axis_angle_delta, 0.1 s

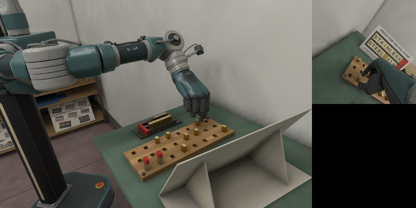R 709 -123 48, 0 0 -100, 70 -71 0, 9, tips 15 30 125, 15 63 126, 6 44 73, -10 40 66, -22 39 59. Camera 738 -672 353, -24 87 -43, 97 23 -9

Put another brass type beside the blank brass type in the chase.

position: 0.1 0.0 -1.1; rotation: -0.11 -0.99 0.00 0.4; gripper: 0.9; thumb: 0.0 0.0 0.0; index: 0.0 0.0 0.0; middle: 0.0 0.0 0.1; ring: 0.0 0.0 0.0; little: 0.1 0.0 0.1
